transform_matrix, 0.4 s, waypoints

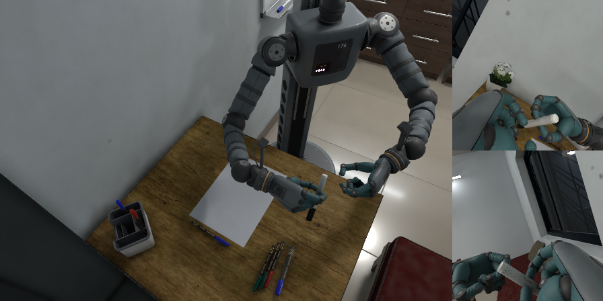R 536 -186 936, 9 92 -38, 91 8 40, 2, tips 18 34 106, 19 58 108, 6 45 62, -10 43 56, -22 42 50. L 515 -137 948, -32 -91 -26, -93 36 -9, 12, tips 18 -27 107, 18 -66 108, 6 -43 74, -10 -40 66, -22 -39 59. Camera 885 -458 1656, -61 6 -79, 20 98 -8
right matrix: -0.402 0.911 0.089 0.536 0.384 0.080 0.920 -0.186 0.831 0.404 -0.382 0.936; gripper: 0.002; thumb: 0.018 0.034 0.106; index: 0.019 0.058 0.108; middle: 0.006 0.045 0.062; ring: -0.010 0.043 0.056; little: -0.022 0.042 0.050
left matrix: -0.171 -0.931 -0.324 0.515 -0.212 0.356 -0.910 -0.137 0.962 -0.087 -0.258 0.948; gripper: 0.012; thumb: 0.018 -0.027 0.107; index: 0.018 -0.066 0.108; middle: 0.006 -0.043 0.074; ring: -0.010 -0.040 0.066; little: -0.022 -0.039 0.059

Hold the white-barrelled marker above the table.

right matrix: -0.337 0.925 0.173 0.527 0.192 -0.113 0.975 -0.167 0.922 0.362 -0.140 0.966; gripper: 0.000; thumb: 0.018 0.042 0.102; index: 0.020 0.049 0.104; middle: 0.006 0.045 0.063; little: -0.021 0.041 0.051
left matrix: -0.235 -0.938 -0.254 0.530 -0.092 0.281 -0.955 -0.137 0.968 -0.201 -0.152 0.940; gripper: 0.013; little: -0.021 -0.039 0.060
